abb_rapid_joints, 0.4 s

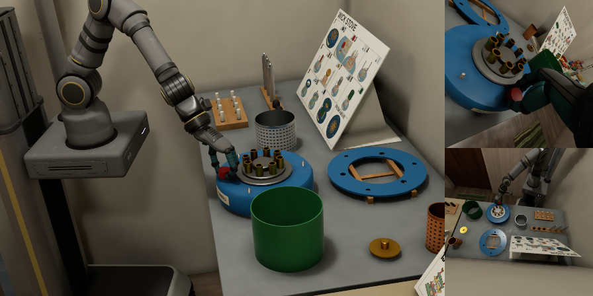R joints -1 26 -39 109 47 18 -35, 478 -250 74, -1 2 -100, 82 -57 -1, 22, tips 12 22 104, 20 58 105, 6 57 105. Torso joints 487. Base. Camera 693 -1377 734, -16 87 -46, 99 13 -10
MoveAbsJ [-1.5,25.9,-38.7,109.5,46.9,17.9,-35.3], vmax, fine, tool0;
g_MoveTo 22.3;
Set_thumb [12.1,22.3,104.1];
Set_index [20.2,57.7,105.0];
Set_middle [5.7,56.9,105.0];
Set_torso [487.0];
Set_base [0.0,0.0,0.0];

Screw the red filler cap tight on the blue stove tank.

MoveAbsJ [-32.7,61.3,-77.8,98.3,40.5,43.7,37.3], vmax, fine, tool0;
g_MoveTo 7.6;
Set_thumb [14.2,39.0,99.3];
Set_index [18.7,49.7,102.9];
Set_middle [4.9,46.5,101.3];
Set_base [-0.2,0.2,0.0];
